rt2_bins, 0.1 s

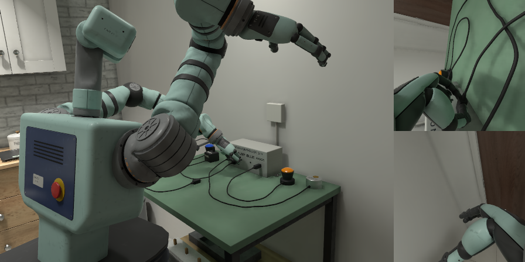R 226 -444 434, 86 -6 -51, -19 -96 -21, 81, tips 13 -10 103, 18 89 104, 3 90 105. L 641 -50 40, 53 -16 -83, 29 96 0, 4, tips 14 -27 91, 16 -49 92, 6 -38 52. Base. Camera -306 -647 424, 75 62 -22, 63 -78 -6

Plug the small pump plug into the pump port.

0 128 128 128 128 128 128 0 128 128 128 128 128 128 128 128 128 128 128 128 128 127 129 255 128 128 128 128 128 128 128 128 128 128 128 128
